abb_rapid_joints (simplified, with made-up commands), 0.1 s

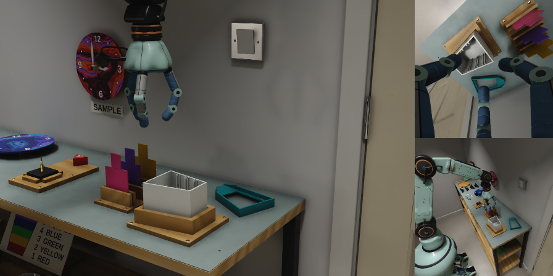R joints 8 11 102 1 59 -23, 442 -67 227, 0 -1 -100, 97 25 -1, 54, tips 0 -42 147, 27 16 147, -27 16 147. Torso joints 277. Base. Camera -447 -603 472, 87 40 -27, 42 -91 -1
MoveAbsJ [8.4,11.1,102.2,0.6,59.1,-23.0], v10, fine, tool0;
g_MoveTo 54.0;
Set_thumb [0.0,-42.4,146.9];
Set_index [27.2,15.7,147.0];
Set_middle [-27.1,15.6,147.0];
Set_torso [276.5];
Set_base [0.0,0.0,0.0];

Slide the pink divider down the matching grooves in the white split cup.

MoveAbsJ [2.1,17.2,96.4,0.2,58.8,-3.3], v400, fine, tool0;
g_MoveTo 41.1;
Set_thumb [0.0,-29.9,146.9];
Set_index [23.2,13.8,147.0];
Set_middle [-22.8,13.3,147.0];
